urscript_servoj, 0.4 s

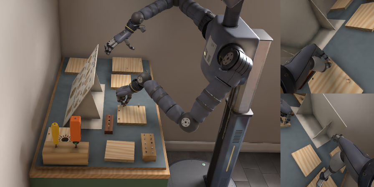R joints 110 69 -121 109 82 -41 19, 540 -300 207, 0 0 -100, 91 42 0, 96, tips 15 -37 107, 21 129 107, 4 130 109, -13 130 104, -31 125 83. L joints 31 14 -48 99 17 -74 28, 529 -8 57, 1 -4 -100, -91 42 -2, 0, tips 15 -38 125, 16 -55 126, 7 -45 63, -10 -42 56, -22 -42 51. Torso joints 800. Base. Camera 641 1447 1093, -11 -83 -55, -99 8 8
servoj([1.9272, 1.1978, -2.1099, 1.8949, 1.4303, -0.7125, 0.3276]) # right
rq_move(0) # right
set_thumb([0.015, -0.037, 0.107]) # right
set_index([0.021, 0.129, 0.107]) # right
set_middle([0.004, 0.130, 0.109]) # right
set_ring([-0.013, 0.130, 0.104]) # right
set_little([-0.031, 0.125, 0.083]) # right
servoj([0.5494, 0.2387, -0.8453, 1.7271, 0.3039, -1.2935, 0.4913]) # left
rq_move(255) # left
set_thumb([0.015, -0.038, 0.125]) # left
set_index([0.016, -0.055, 0.126]) # left
set_middle([0.007, -0.045, 0.063]) # left
set_ring([-0.010, -0.042, 0.056]) # left
set_little([-0.022, -0.042, 0.051]) # left
set_torso([0.800])
set_base([0.000, 0.000, 0.0000])

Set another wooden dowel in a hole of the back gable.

set_index([0.021, 0.130, 0.107]) # right
set_middle([0.004, 0.129, 0.109]) # right
set_little([-0.031, 0.126, 0.083]) # right
servoj([0.5483, 0.2384, -0.8463, 1.7250, 0.3031, -1.2918, 0.4915]) # left
rq_move(248) # left
set_thumb([0.014, -0.033, 0.125]) # left
set_index([0.015, -0.059, 0.126]) # left
set_middle([0.007, -0.044, 0.063]) # left
set_ring([-0.010, -0.042, 0.057]) # left
set_base([0.000, 0.000, 0.0004])
